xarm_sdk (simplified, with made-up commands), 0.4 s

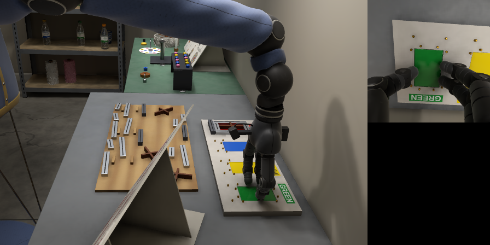R 964 -232 39, 0 0 -100, -18 98 1, 38, tips 0 -31 177, 15 30 178, -15 30 178. Base. Camera 855 -1009 561, -9 90 -43, 99 12 4
arm.set_servo_cartesian([964.1, -231.7, 39.2, 179.7, -0.1, -169.5])
arm.set_gripper_position(214)
arm.move_thumb(0.0, -31.1, 176.6)
arm.move_index(15.2, 29.5, 178.1)
arm.move_middle(-15.2, 29.8, 177.9)
base.move(0.0, 0.0, 0.0)

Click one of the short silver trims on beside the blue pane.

arm.set_servo_cartesian([953.3, -225.0, 59.3, 179.5, -0.1, -163.3])
arm.set_gripper_position(98)
arm.move_thumb(0.0, -21.9, 176.6)
arm.move_index(15.2, 20.8, 178.2)
arm.move_middle(-15.2, 21.7, 178.0)
base.move(0.2, -0.1, 0.0)
